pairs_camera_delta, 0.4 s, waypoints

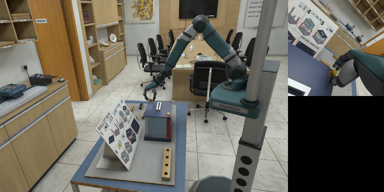R 46 22 1383, 5 91 41, -94 -9 33, 30, tips 15 24 124, 21 69 125, 4 69 125. Base. Camera 807, -4 -91 -41

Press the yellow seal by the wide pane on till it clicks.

position x=+0 y=+0 z=+0 rotation rx=+0.2 ry=+0.0 rz=+0.1 grip=-9 thumb thumb_x=+0 thumb_y=+4 thumb_z=+0 index index_x=+0 index_y=-5 index_z=+0 middle middle_x=+0 middle_y=-5 middle_z=+0 | base forward=+0 left=+0 turn_left=+0.0
